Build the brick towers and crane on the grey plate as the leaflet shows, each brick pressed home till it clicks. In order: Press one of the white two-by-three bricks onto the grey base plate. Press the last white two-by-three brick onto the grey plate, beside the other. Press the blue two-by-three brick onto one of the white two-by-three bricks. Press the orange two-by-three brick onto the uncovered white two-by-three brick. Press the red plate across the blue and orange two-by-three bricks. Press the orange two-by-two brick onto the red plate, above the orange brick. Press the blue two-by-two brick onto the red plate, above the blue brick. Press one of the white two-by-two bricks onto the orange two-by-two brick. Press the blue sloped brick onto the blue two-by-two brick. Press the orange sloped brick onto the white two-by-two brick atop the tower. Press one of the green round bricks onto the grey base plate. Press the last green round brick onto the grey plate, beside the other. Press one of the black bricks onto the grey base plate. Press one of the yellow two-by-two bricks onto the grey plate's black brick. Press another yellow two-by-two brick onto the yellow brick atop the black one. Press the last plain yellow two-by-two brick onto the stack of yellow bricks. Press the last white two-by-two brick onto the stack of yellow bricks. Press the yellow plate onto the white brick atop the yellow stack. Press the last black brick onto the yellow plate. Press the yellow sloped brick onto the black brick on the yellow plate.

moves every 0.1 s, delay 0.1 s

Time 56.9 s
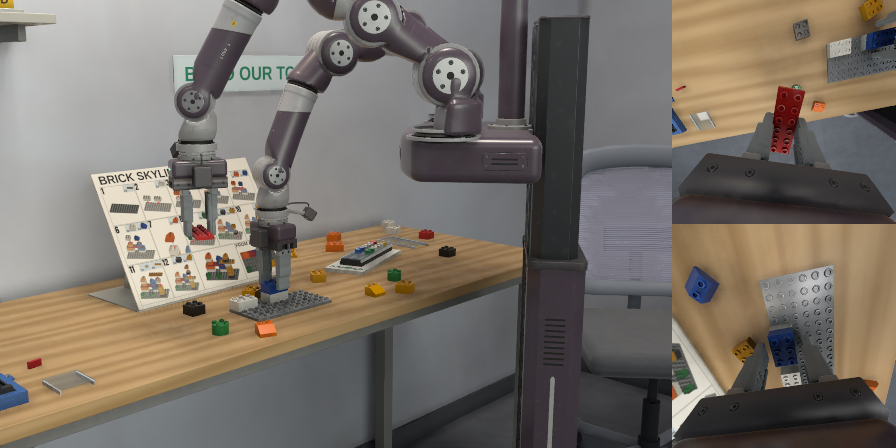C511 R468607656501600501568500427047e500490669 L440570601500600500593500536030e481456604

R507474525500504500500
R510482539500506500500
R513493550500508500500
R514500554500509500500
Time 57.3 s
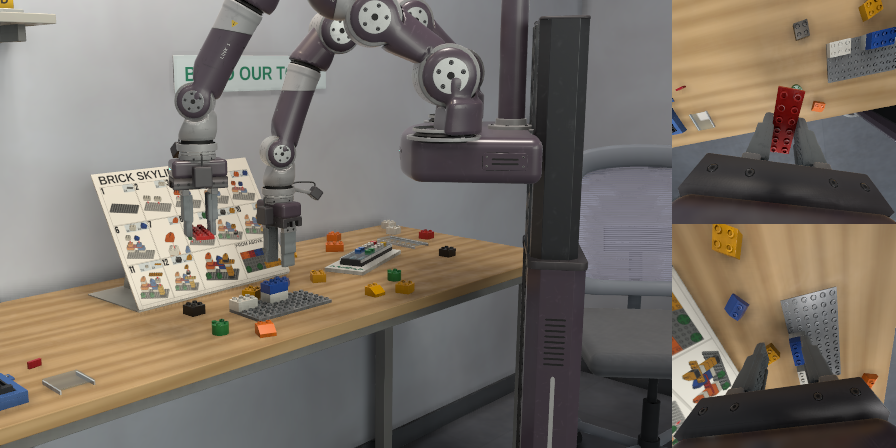C511 R471598669500600500563500422047e501479675 L440570601500600500593500536030e481456604

R515502554501509500500
R515503555501509500500
R515503555501510500500
R514503555501510500500
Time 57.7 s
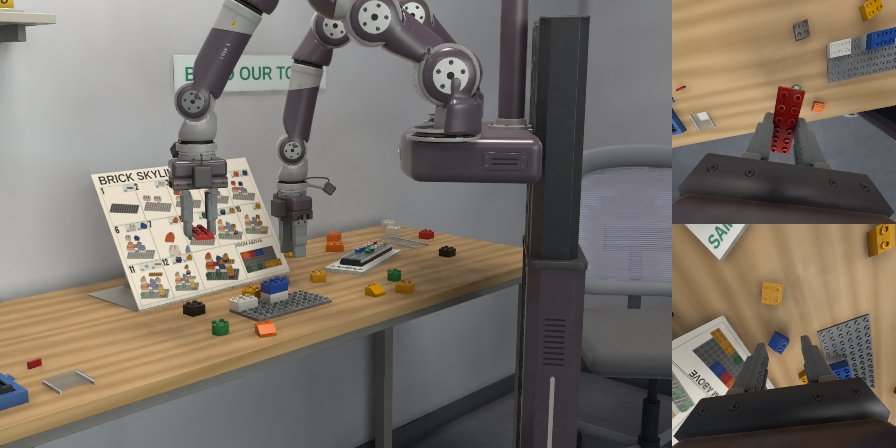C511 R478600692500600500551500414047e500476691 L440570601500600500593500536030e481456604

R515503555500510500500
R515503555500511500500
R515503556501511500500
R515502555501510500500
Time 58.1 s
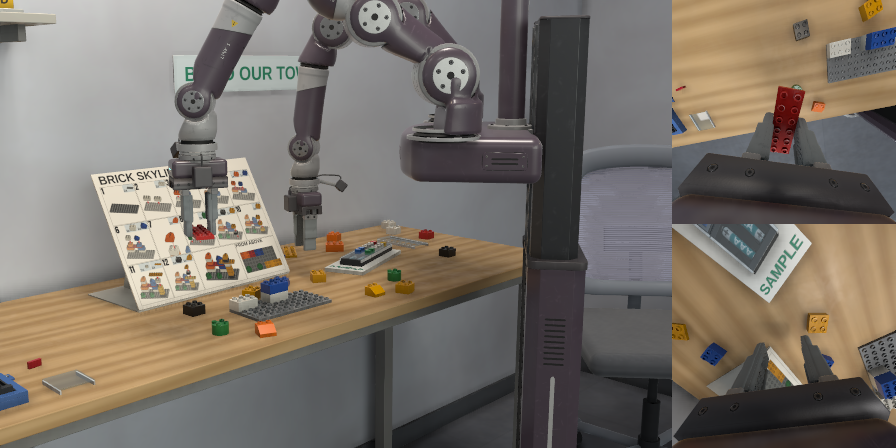C511 R484601715500600499537499407047e501476709 L440570601500600500593500536030e481456604

R515502555501510500500
R514503555501510500500
R514503555501510500500
R515503555501510500500
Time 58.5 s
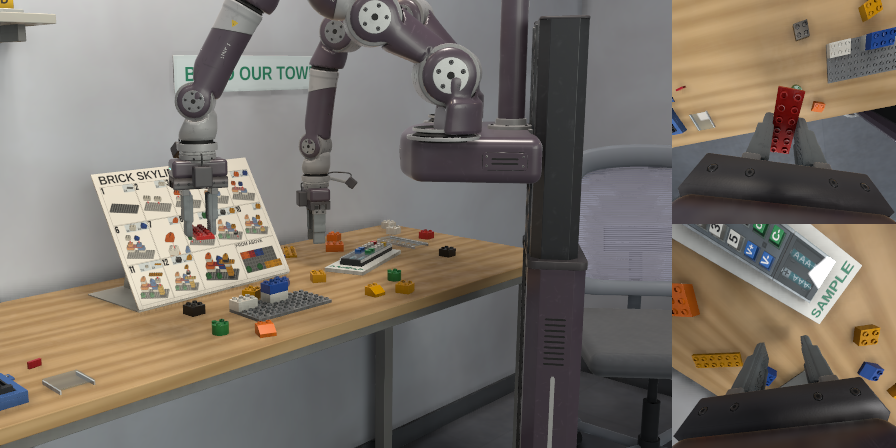C511 R490602739500600499523499403047e506477727 L440570601500600500593500536030e481456604

R515503555501510500500
R515502553501509500500
R514502551501508500500
R512502544501507500500
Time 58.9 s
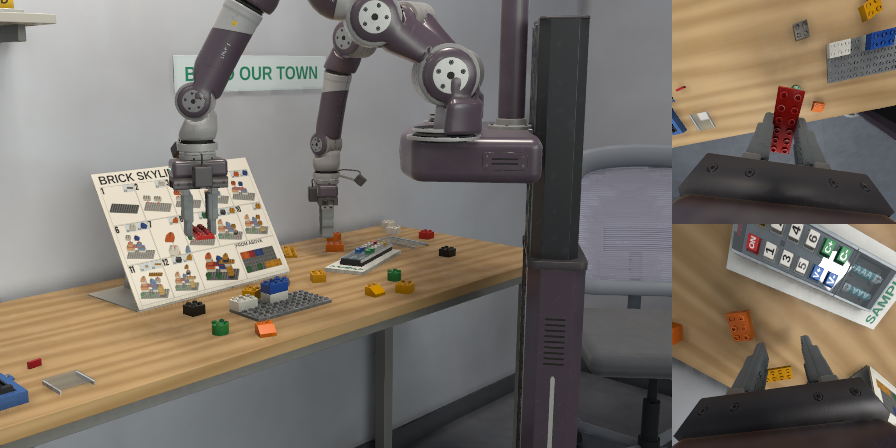C511 R497603762500600499509499400047e514480743 L440570601500600500593500536030e481456604

R510501536501505500500
R508501527501504500500
R505501518
R503500509501501500500
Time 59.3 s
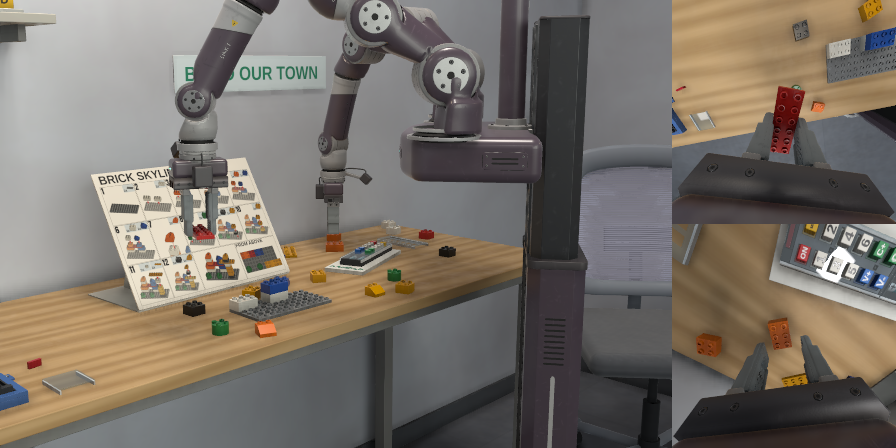C511 R501604776500600499502499400047e520484752 L440570601500600500593500536030e481456604

hold
hold
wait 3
R500498499
hold
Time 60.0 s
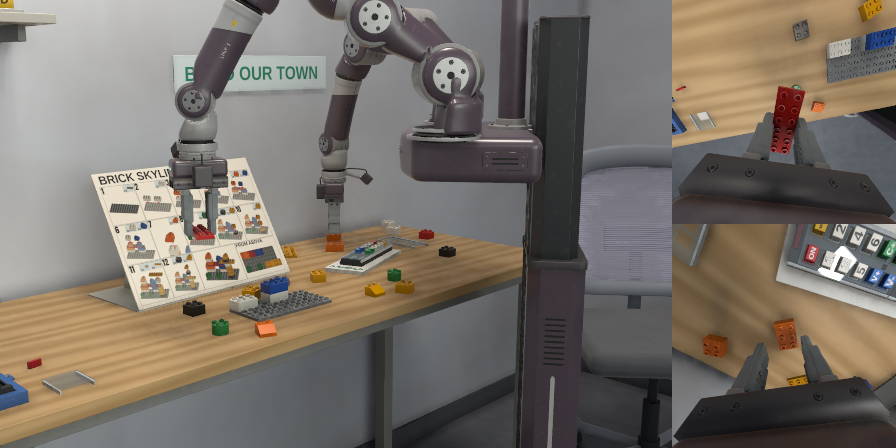C511 R501605777500600500501500400047e520484753 L440570601500600500593500536030e481456604

hold
hold
R501506498
R502513497
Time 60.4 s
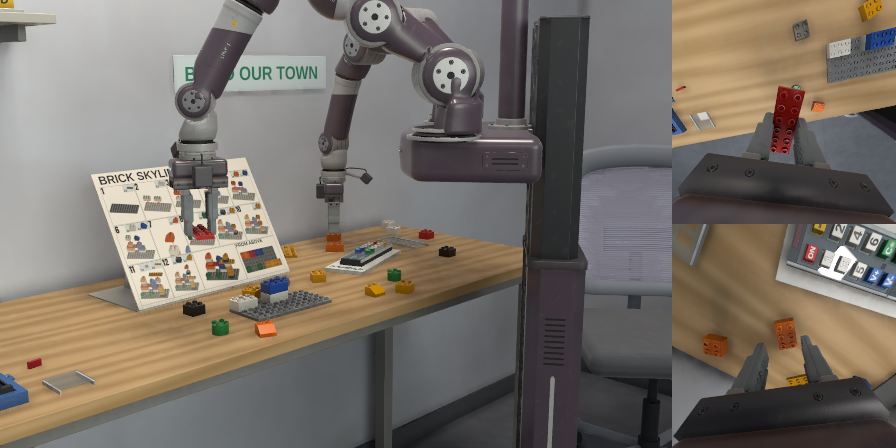C511 R501605777500600500501500400047e520484753 L440570601500600500593500536030e481456604

R502516497
R501517498
R501515498
R501512499
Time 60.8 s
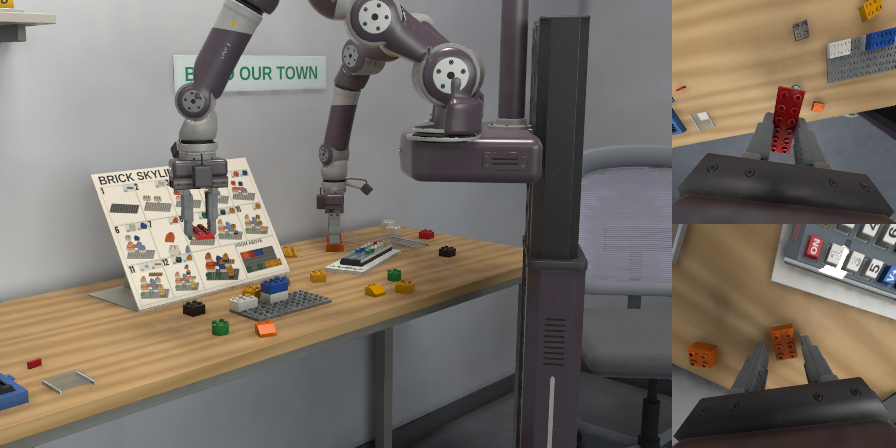C511 R501612776500600500501500400047e519490754 L440570601500600500593500536030e481456604

R501509500
R501507499
hold
hold
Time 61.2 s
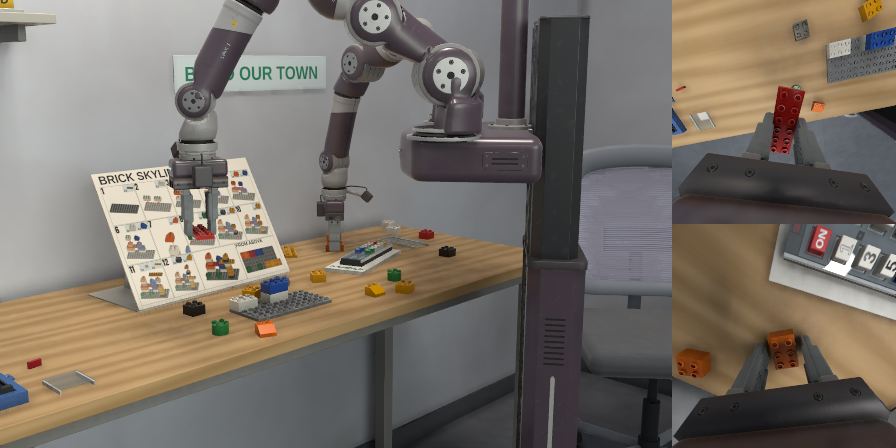C511 R501616776500600500501500400047e519495754 L440570601500600500593500536030e481456604

R501499500500500500460
R501499499500500500460
R501499499500500500460
hold
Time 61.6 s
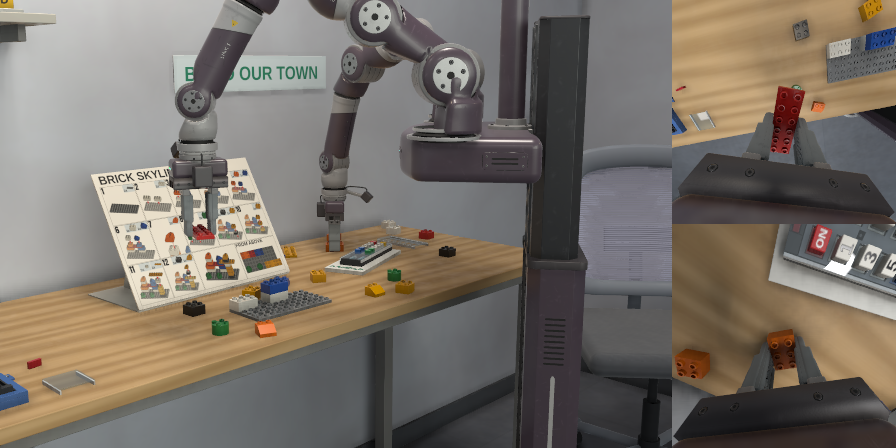C511 R501616776500600500501500400031e519495754 L440570601500600500593500536030e481456604

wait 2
R500489499
R499480496500499500500
R495474483500497500500
R490473469500495500500
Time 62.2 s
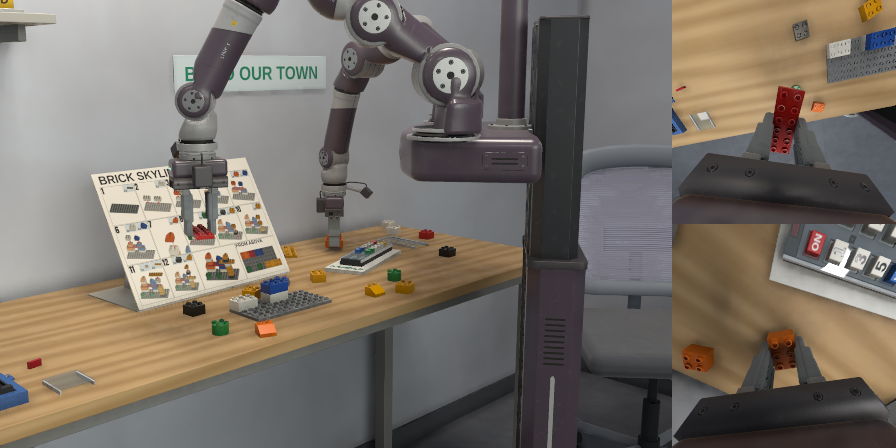C511 R501612776500600500502500400031e519491754 L440570601500600500593500536030e481456604

R487475459500494500500
R485478453499494500500
R485480449499493500500
R484482449499492500500
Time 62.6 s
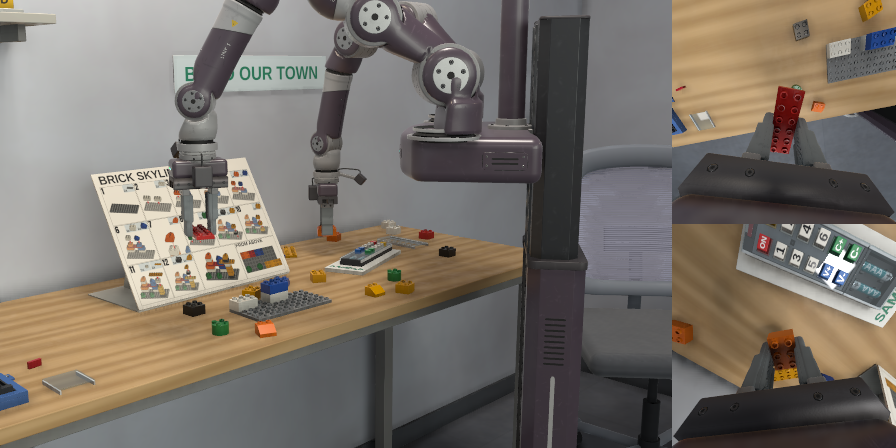C511 R495602760500600501510501400031e514479743 L440570601500600500593500536030e481456604

R484485448499492500500
R483487448499492500500
R483490447499492500500
R483493447499492500500
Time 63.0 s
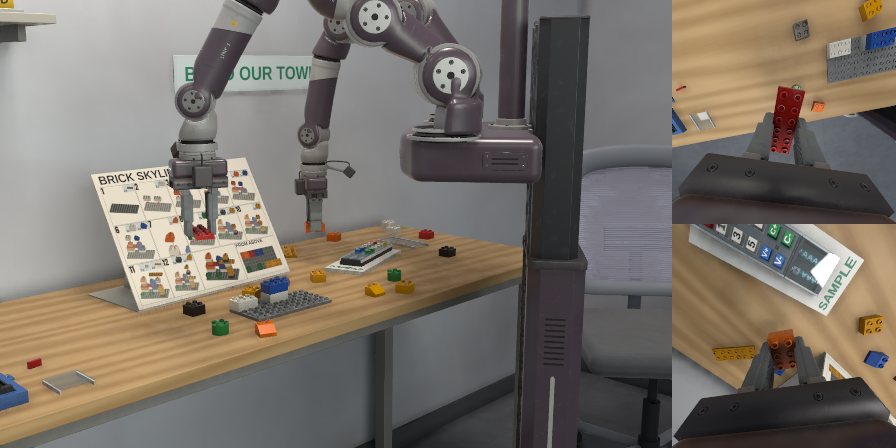C511 R488596740500600501520501402031e508472727 L440570601500600500593500536030e481456604

R483495446499492500500
R483496446499491500500
R483498447499491500500
R483499447499491500500
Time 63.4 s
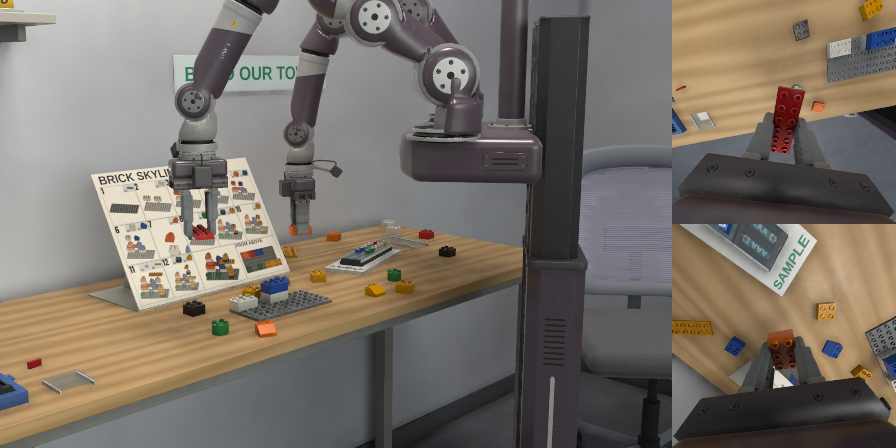C511 R479593715500600501534501406031e503470709 L440570601500600500593500536030e481456604

R483500446498491500500
R483501446498492500500
R483501446499492500500
R483501447499491501500
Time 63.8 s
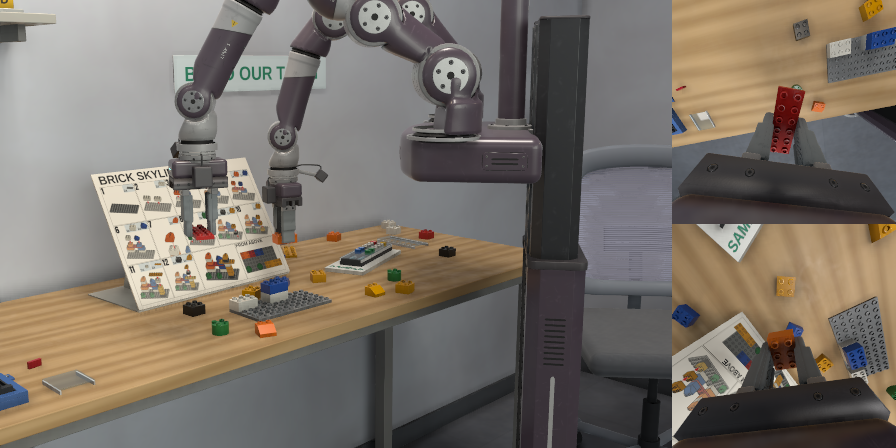C511 R471593692500600501545500411031e500472693 L440570601500600500593500536030e481456604

R483501447499491501500
R483501447499492500500
R483501447499493500500
R483502448499493500500
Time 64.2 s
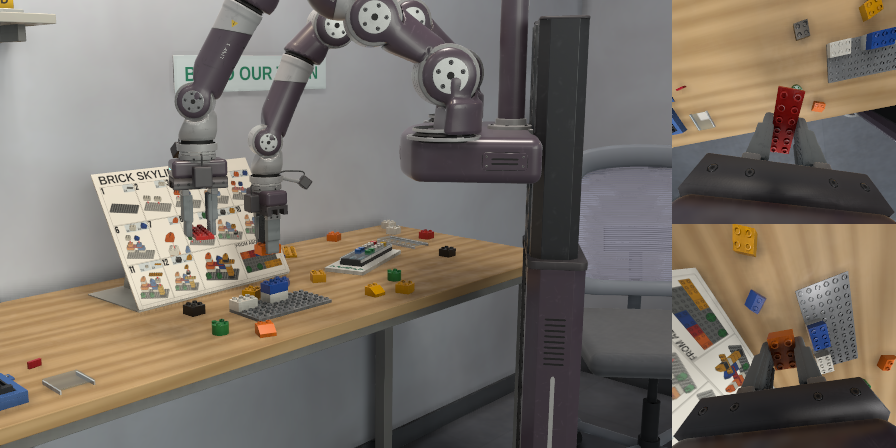C511 R463593669500600501556501417031e499477678 L440570601500600500593500536030e481456604

R484506450499493500500
R486512453499493501500
R490520466499494501500
R494525480499496501500
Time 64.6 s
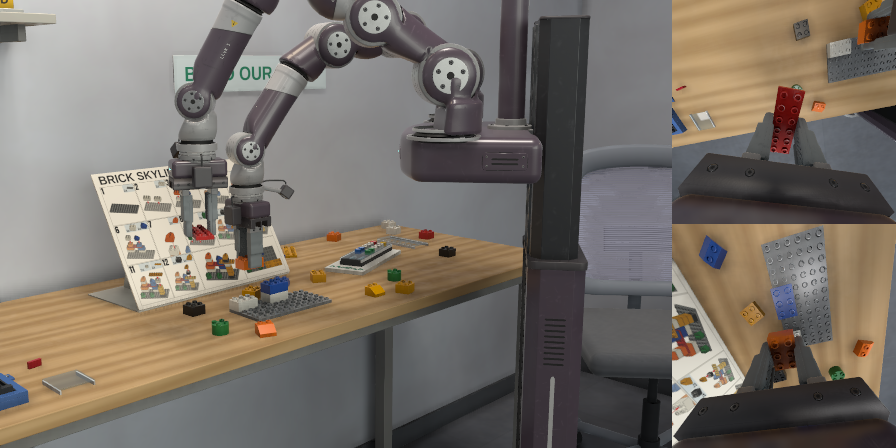C511 R455596648501600501565500424031e498488666 L440570601500600500593500536030e481456604

R498523491
R500517498499499501500
R500509501
hold
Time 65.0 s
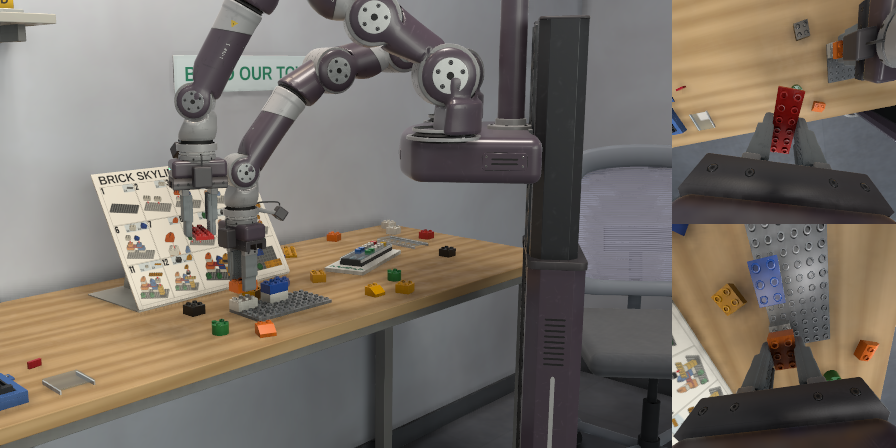C511 R453606642500600500568500426031e498499663 L440570601500600500593500536030e481456604

hold
hold
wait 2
R502499502
hold
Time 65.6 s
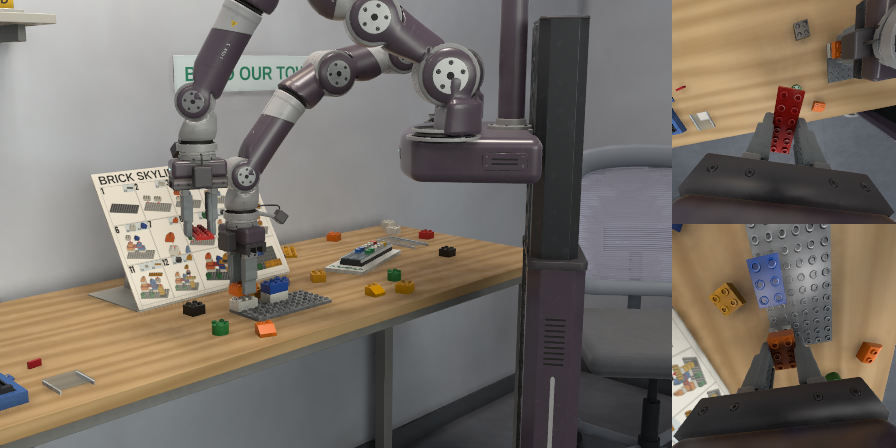C511 R453607642500600500568500426031e498500663 L440570601500600500593500536030e481456604

hold
hold
R501501501500500499500
R502503502
R501503502
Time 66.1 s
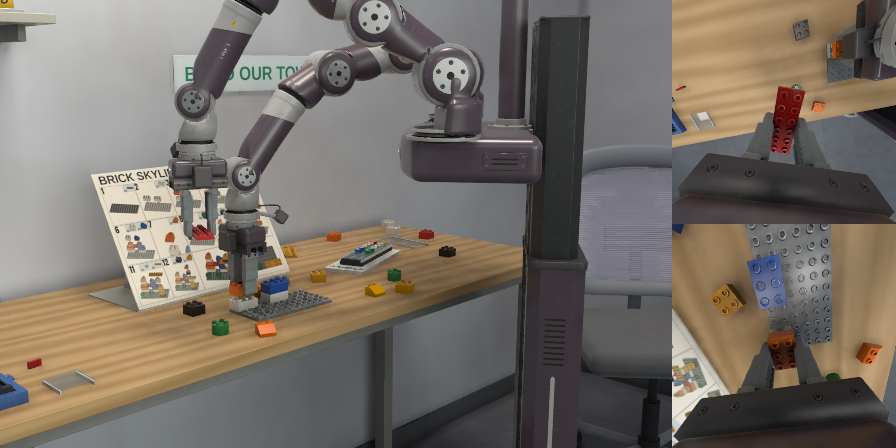C511 R453607643500600500568500426031e498500664 L440570601500600500593500536030e481456604

R500502501
R500502500
R501503500
R501504500
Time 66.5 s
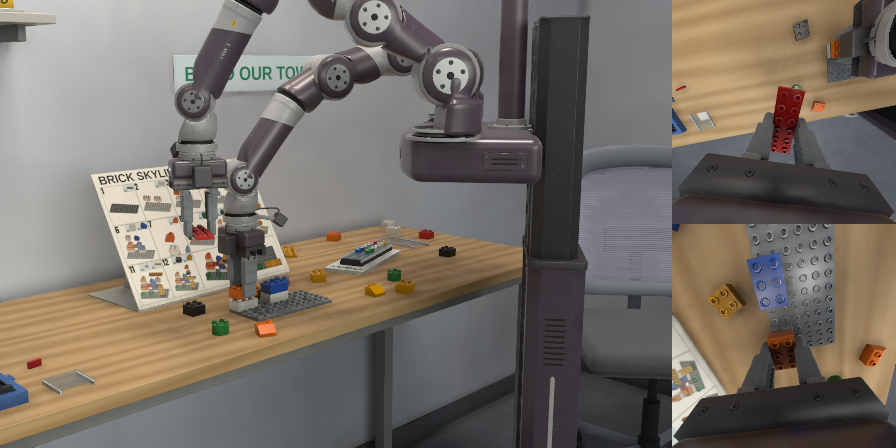C511 R453609643501600500568500426031e497502664 L440570601500600500593500536030e481456604

R501504501
R501507501
R501508501
R501504501
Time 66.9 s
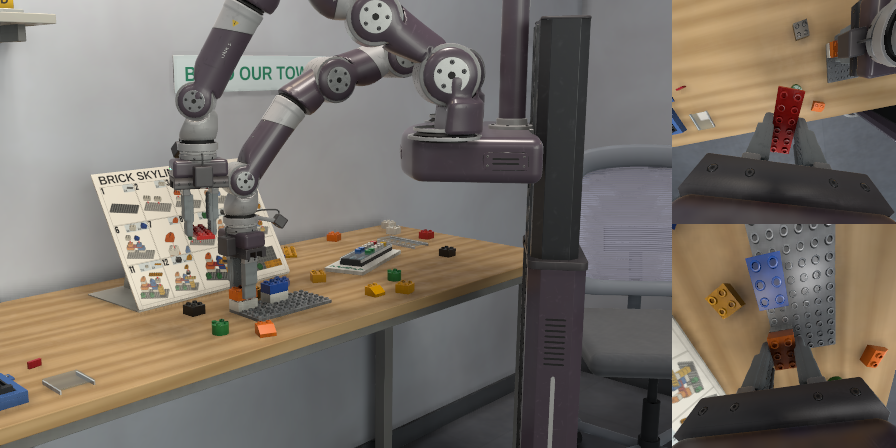C511 R453609643500600500568500426031e497504664 L440570601500600500593500536030e481456604

R502501501
R502500501
hold
hold
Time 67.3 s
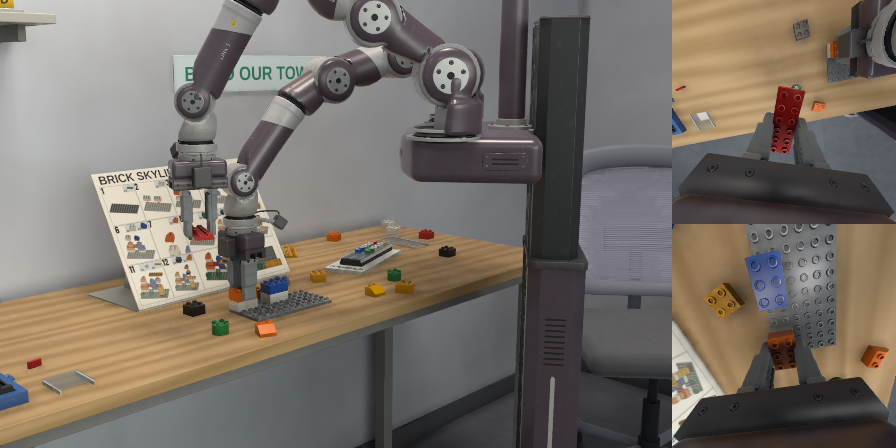C511 R453610643500600500568500426031e497503664 L440571601500600500593500536030e481456604

R501502501
R501505501
R501507501501500500500
R501509501
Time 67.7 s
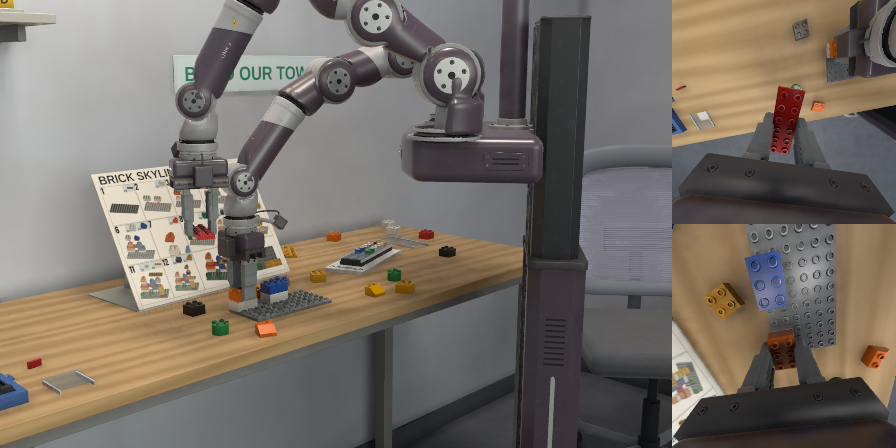C511 R453610643500600500568500426031e497504664 L440570601500600500593500536030e481456604

R501509501501500498500
hold
R502509501500500500500
R502508501498500501500
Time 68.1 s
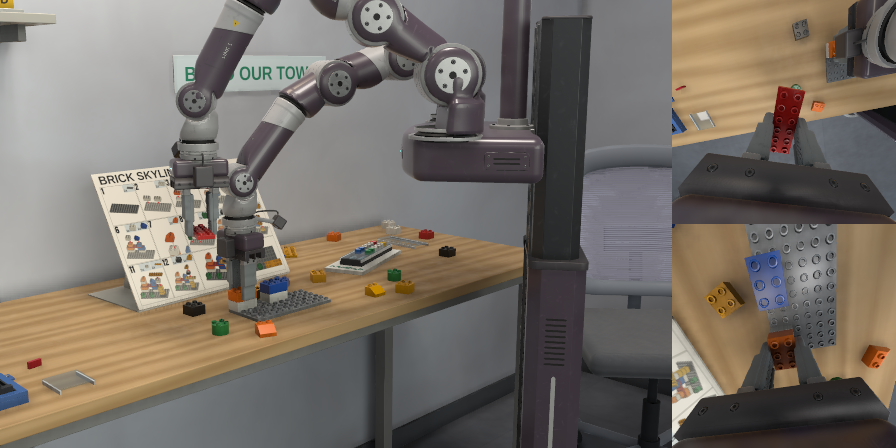C511 R453610643501600501568500426031e497505664 L440570601500600500593500536030e481456604

R502504502500500500500
R502500502501500499500
hold
hold
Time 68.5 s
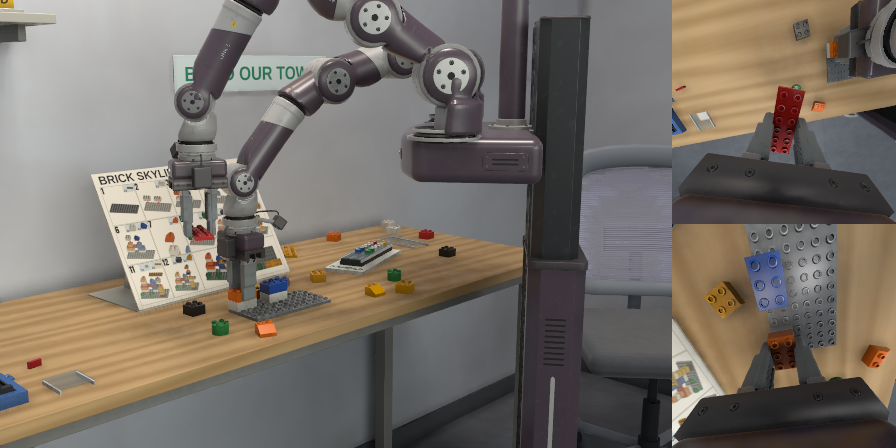C511 R453610643500600501568500427031e497504664 L440571601500600500593500536030e481457604

R503500501
hold
hold
R502500501500500499516
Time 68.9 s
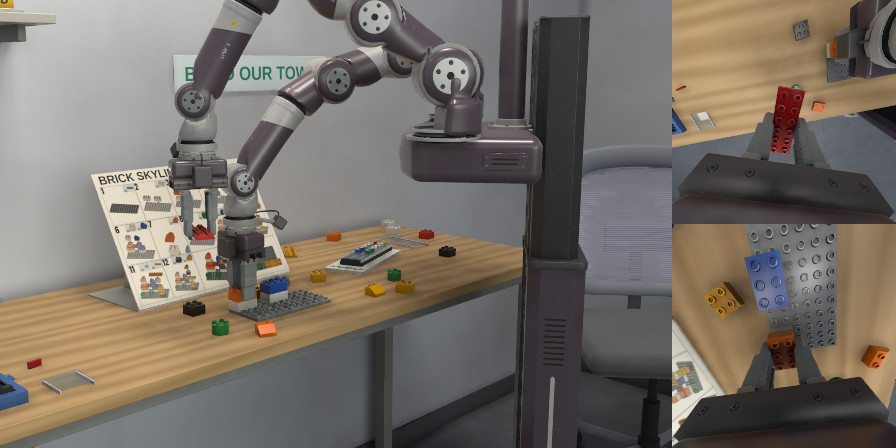C511 R453610643500600501568500426031e497504663 L440570601500600500593500536030e481456604

hold
hold
hold
R501497501
R501489501
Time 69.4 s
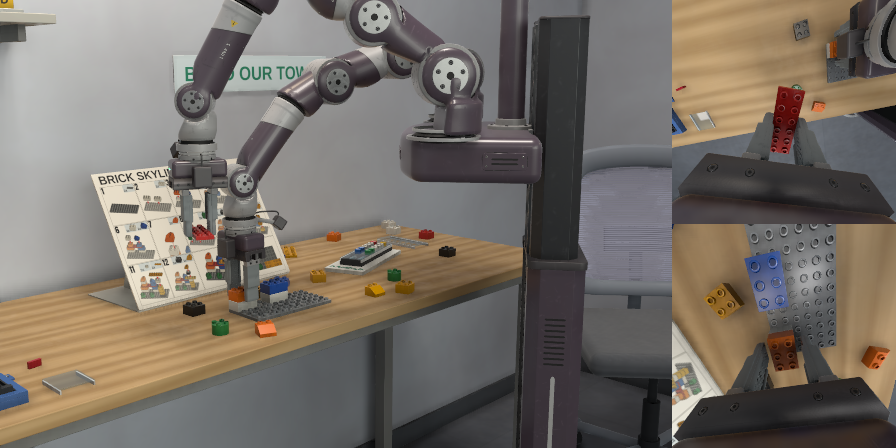C511 R453610643501600501568500426047e497504664 L440570601500600500593500536030e481456604

R501480501
R503470505
R507465513500499500500
R513471527500497500500
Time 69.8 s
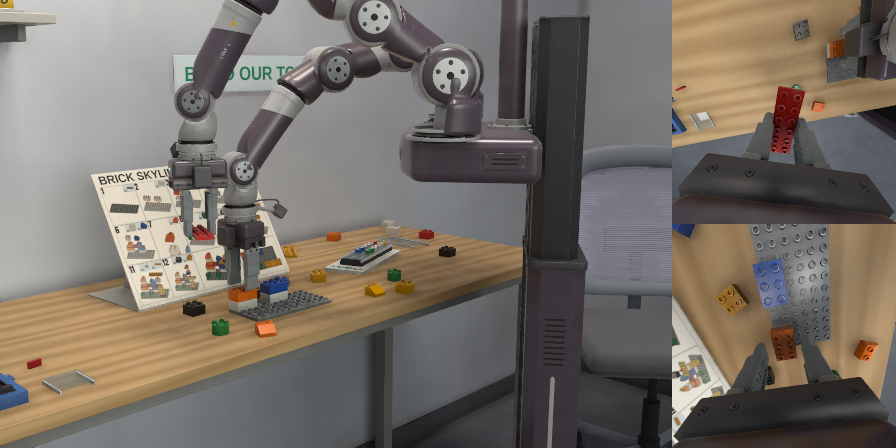C511 R453603644501600501568500426047e498496664 L440570601500600500593500536030e481456604

R519482541500497500500 L502499502
R522492548500497500500 L504503508500504500500
R524499550501497500500 L507507515500508500500
R524502550501497499500 L510511523500513500500
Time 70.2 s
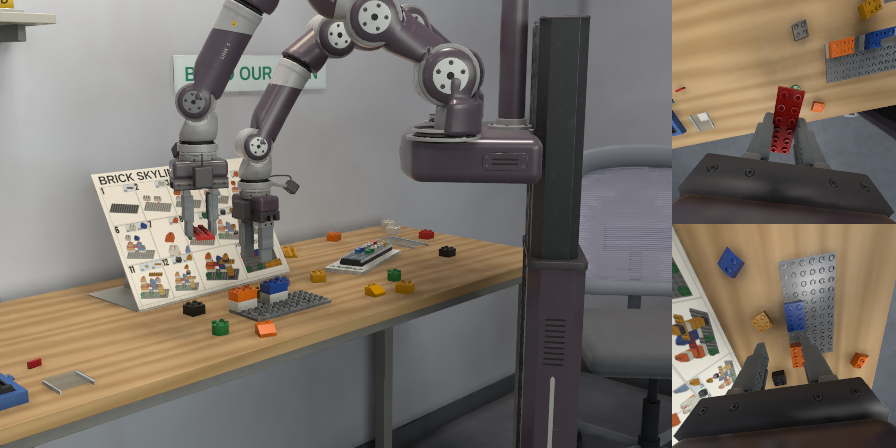C511 R461594659500600500571500430047e499480673 L441571602500600500594500534030e481456604

R523503549501497499500 L513515529500518501500
R523503550501497500500 L517519535500524500500
R524503550501496500500 L519521540500528500500
R524503550500496500500 L519521541500530500500
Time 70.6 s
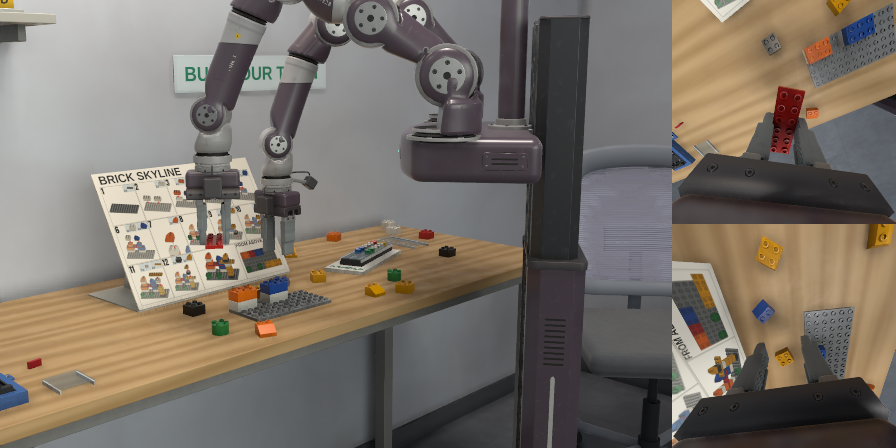C511 R471595680500600500574500433047e500475685 L446578614500600500600500507030e480459612

R524504550500496500500 L518521541501530500500
R522504551501496500500 L519522540501530500500
R520503551501496500500 L518521539501529500500
R519503551501496500500 L518521537500527500500
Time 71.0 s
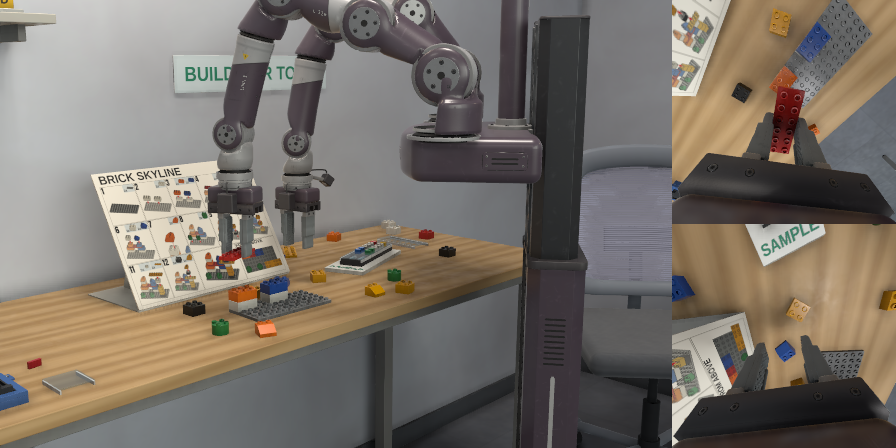C511 R481597701500600500578500438047e501473700 L453588632500600499593500462030e479465626

R518504551501496500500 L516520534500524500500
R517504552501496500500 L512520527501519500500
R515503553501496500500 L508520518501514500500
R513503553501496500500 L504517509501509500500
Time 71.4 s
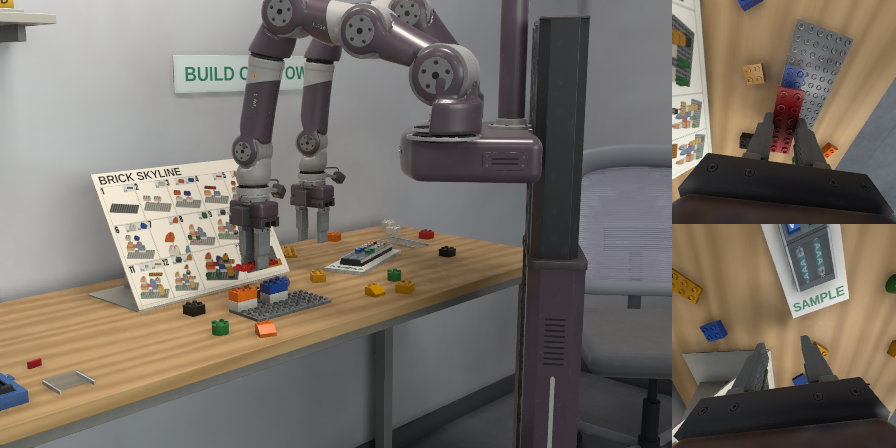C511 R489599723500600500582500442047e504473717 L460597646500600499573499432030e480473638

R511503553501496500500 L502513502501504500500
R510503553501497500500 L501507499
R509503553501497500500
R507503554501496500500
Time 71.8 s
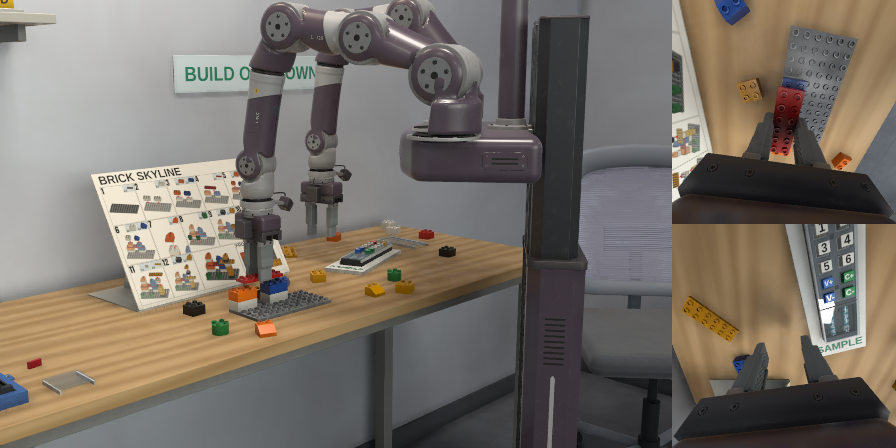C511 R493600743500600500585500447047e510476735 L461603649501600500567499426030e480479640

R506503554501496500500
R506503553501496500500
R506503553501497500500
R506502553501497500500
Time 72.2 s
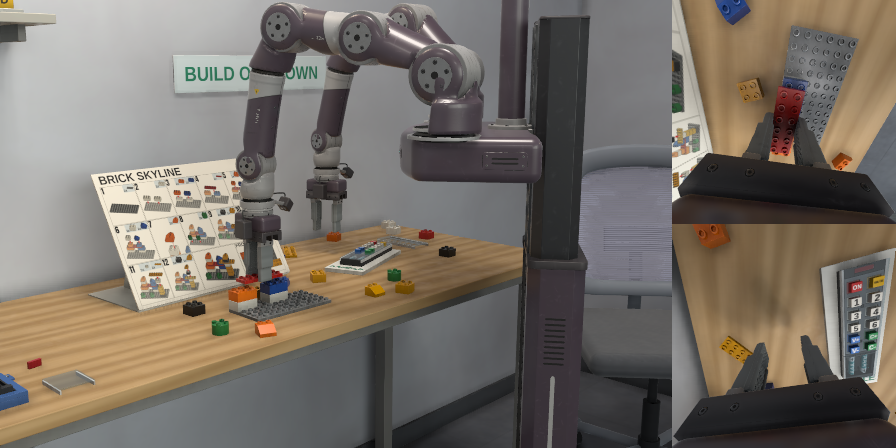C511 R496602766500600499588500452047e516481748 L461603649500600500567500426030e480479640

R506502553501497500500
R506503552501497500500
R505503549501497500500
R505502542501497500500
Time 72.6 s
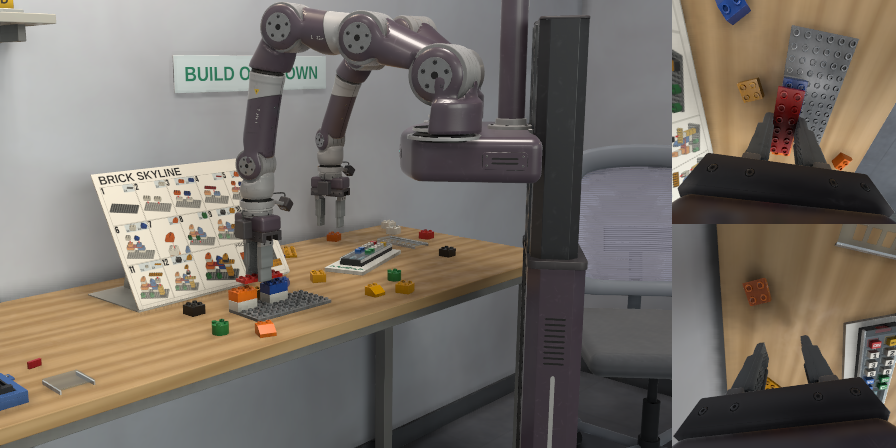C511 R499603792500600499590500456047e522489759 L461603649500600500567500426030e480479640

R504501534
R503500525501499500500
R502500517
R501500508501499500500
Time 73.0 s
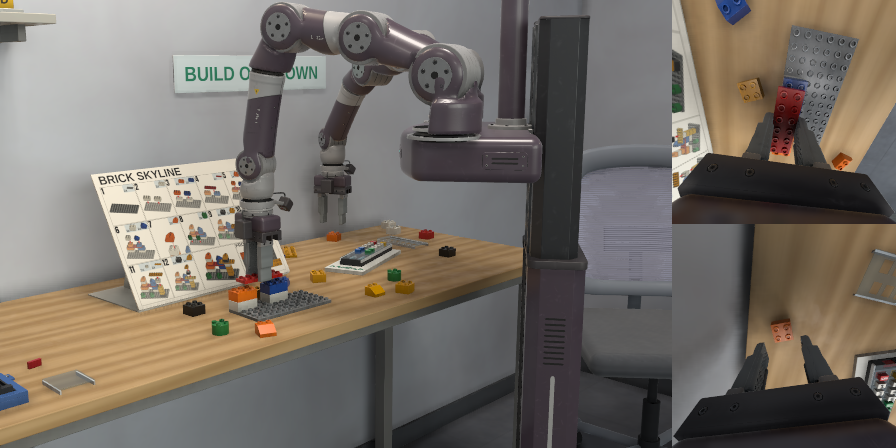C511 R501604807500600499591499459047e526498765 L461603649500600500567500426030e479479640

hold
R501498499
hold
R501499499
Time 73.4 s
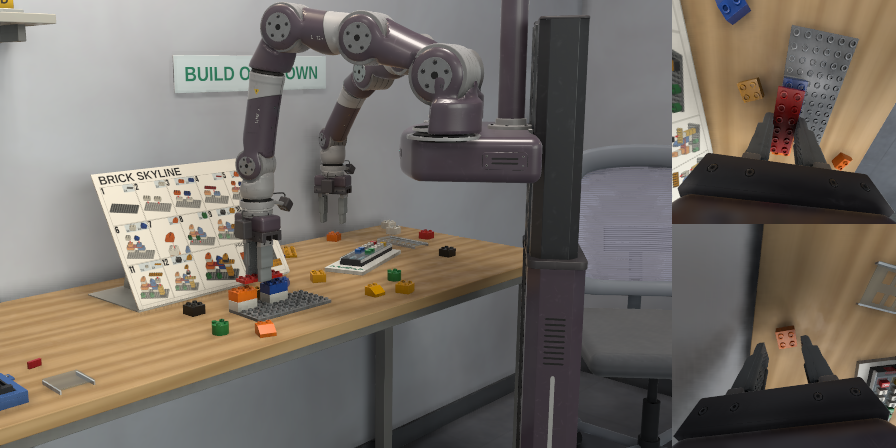C511 R501605809501600499592499460047e526500765 L461603649500600500567500426030e479479640

R501505498 L501500495
R502511496 L501501492500498500500
R502515495501501501500 L501502494
R501516496 L501502497
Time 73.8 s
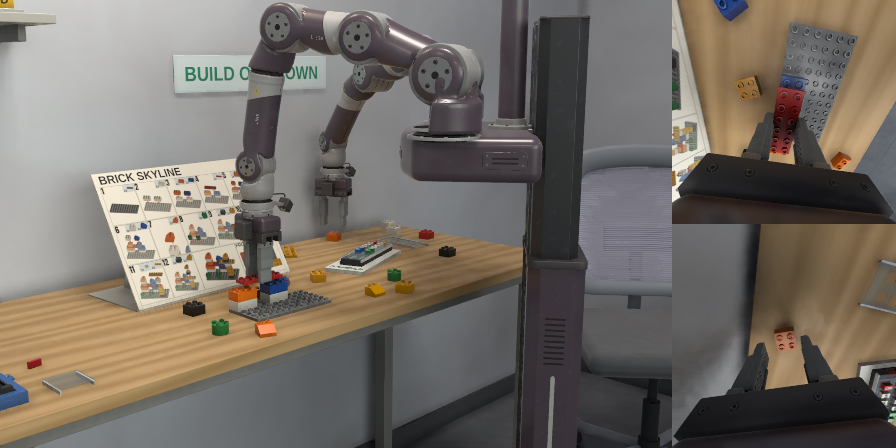C511 R501607809500600500592499460047e526502765 L461604647500600500568500427030e479479639

R501514498 L501501498
R501512499500500500500 L500502498
R501509499 L500503498
R501506499500500500460 L500503498
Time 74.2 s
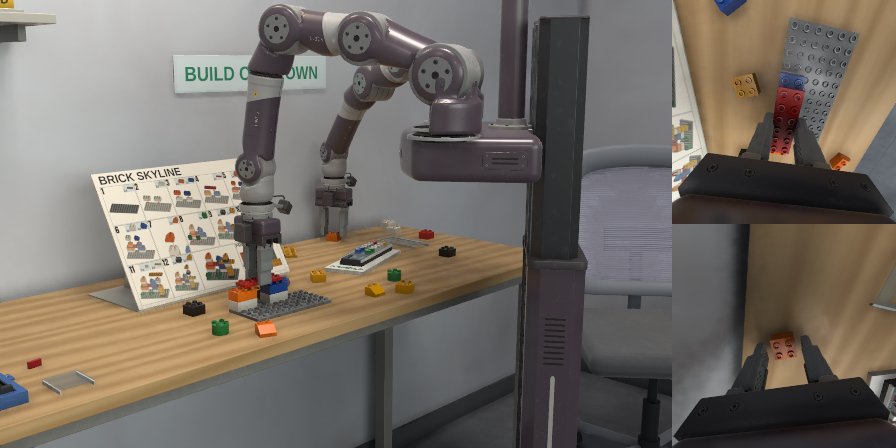C511 R502614808500600500591500459047e526508765 L461605647500600500569500427030e479480639

R501502499500500500460 L500503499
R501500499500500500469 L501505499
L501506499
L501508499
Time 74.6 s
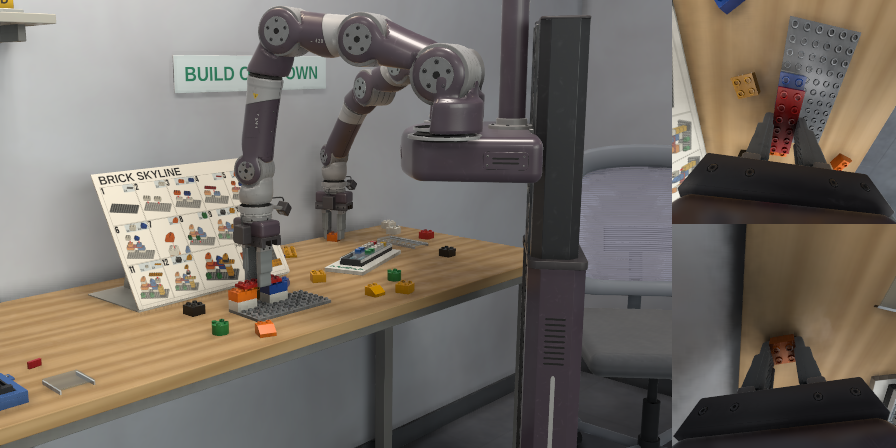C511 R502616808500600500591500459030e526510765 L461605646501600500569500427030e478481639

L501510499
L501511499
L501508499
L501505499
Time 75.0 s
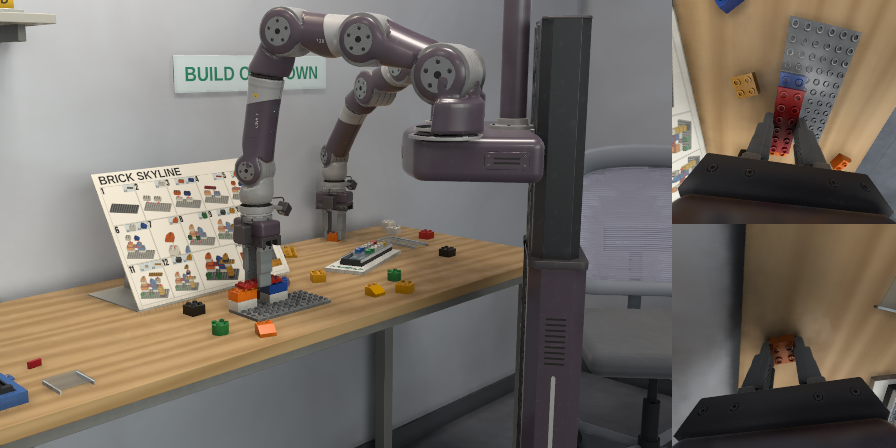C511 R502616808500600500591500459030e526510765 L461605646500600500569500428030e478481639

L501504499
hold
hold
L501501499
L500499499
